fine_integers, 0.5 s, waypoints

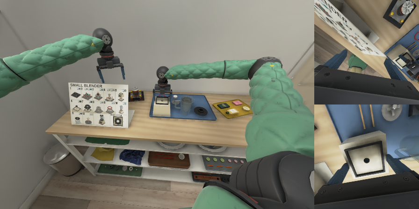R 727 -359 123, 0 0 -100, -49 -87 0, 110. L 799 -56 320, 0 0 -100, 0 -100 0, 110. Base. Camera 144 -41 591, 71 -34 -62, -42 -91 0
72703,-35897,12305,30348,-8032,-60,10986,79865,-5630,32008,-31391,-5,31,11000,0,0,0

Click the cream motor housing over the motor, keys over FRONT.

72657,-35898,11906,30376,-8046,-29,8687,79810,-5613,32042,-31399,-4,21,11000,-2,1,-2
